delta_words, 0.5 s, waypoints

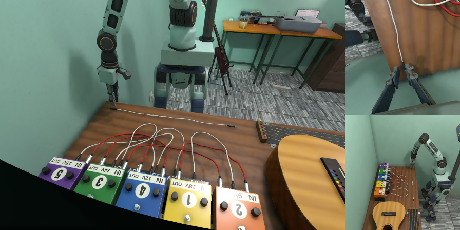R -274 483 613, -15 99 2, -16 -1 -99, 20. Base. Camera 545, 1 69 73, 100 -1 0

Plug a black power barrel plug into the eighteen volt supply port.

R left 5 down 12 near 1 cw 1 B500500500
